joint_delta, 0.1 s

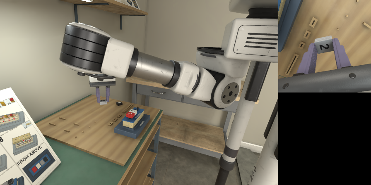R joints -46 107 93 112 76 82 -19, 690 -83 142, 0 1 -100, 72 70 1, 31. Torso joints 680. Base. Camera 275 495 450, 35 -87 -36, -92 -39 5

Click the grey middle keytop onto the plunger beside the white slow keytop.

R486497465590497507625469 B500500500
